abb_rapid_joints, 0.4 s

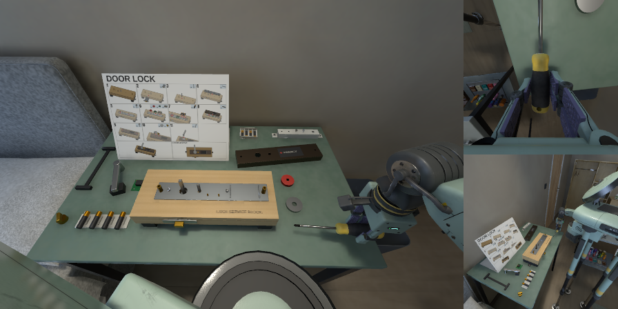R joints 104 100 -76 137 -80 94 -69, 501 -202 77, 4 -11 -99, 97 23 1, 32. Torso joints 609. Base. Head 22 48. Camera 229 29 537, 62 25 -74, 37 -93 0
MoveAbsJ [103.6,99.9,-76.1,136.7,-79.6,93.7,-69.1], vmax, fine, tool0;
g_MoveTo 31.9;
Set_torso [609.4];
Set_base [0.0,0.0,0.0];
Set_head [22.0,48.1];

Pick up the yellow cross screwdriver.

MoveAbsJ [89.7,112.1,-66.3,140.1,-77.9,99.9,-57.2], vmax, fine, tool0;
g_MoveTo 1.0;
Set_base [-0.1,-0.1,0.0];
Set_head [21.8,48.0];
